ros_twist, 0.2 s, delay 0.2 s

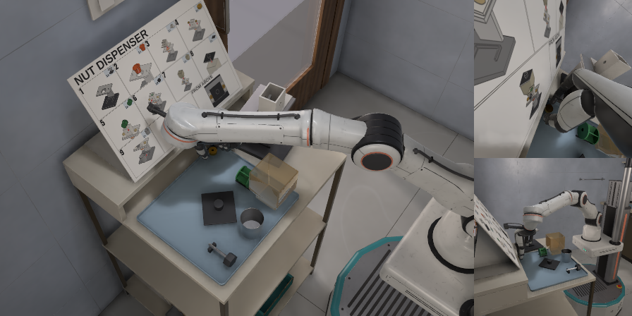R 716 242 34, 11 1 -99, 1 -100 -1, 15, tips 21 41 177, 22 92 178, 9 62 106, -14 57 94, -30 56 84. Camera 114 838 1138, 38 -45 -81, -76 -65 0

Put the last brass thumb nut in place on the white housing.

twist: {linear: {x: -0.001, y: 0.016, z: 0.000}, angular: {x: 0.00, y: 0.00, z: 0.00}}
gripper: {position: 0.015}
thumb: {thumb_x: 0.000, thumb_y: 0.000, thumb_z: 0.000}
index: {index_x: 0.000, index_y: 0.000, index_z: 0.000}
middle: {middle_x: 0.000, middle_y: 0.000, middle_z: 0.000}
ring: {ring_x: 0.000, ring_y: 0.000, ring_z: 0.000}
little: {little_x: 0.000, little_y: 0.000, little_z: 0.000}
